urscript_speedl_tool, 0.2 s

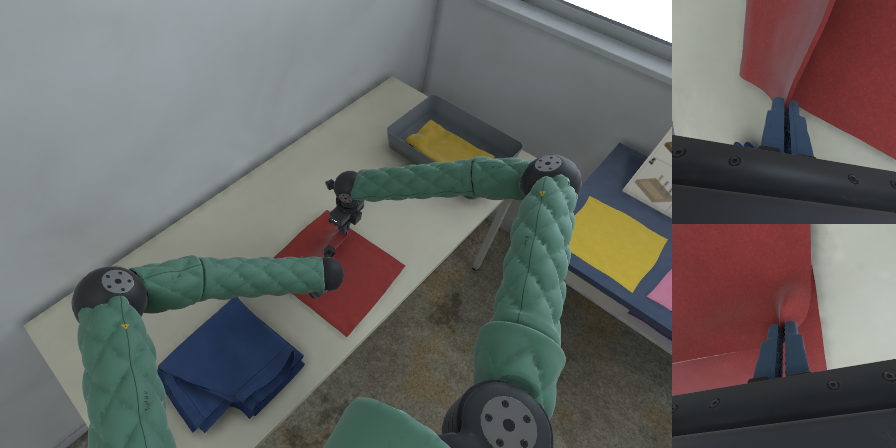R 21 1152 824, -6 100 5, 64 0 77, 5. L -123 1155 643, -45 81 38, 62 59 -52, 3. Base. Camera 1219, 0 81 59, 100 1 0

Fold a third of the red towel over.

speedl(in_tool([-0.064, 0.001, 0.073, 0.00, -0.18, 0.00]), a=5) # right
rq_move(240) # right
speedl(in_tool([0.000, 0.098, 0.026, 0.18, 0.01, -0.01]), a=5) # left
rq_move(255) # left
set_base([0.000, 0.000, 0.00])
